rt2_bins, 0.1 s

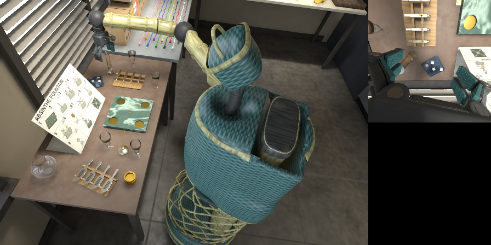R 896 -341 987, 0 1 -100, 0 100 1, 112. Base. Camera 34 593 1869, 19 -59 -78, -92 -39 7

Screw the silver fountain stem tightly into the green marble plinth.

0 138 114 126 128 128 128 0 128 128 128
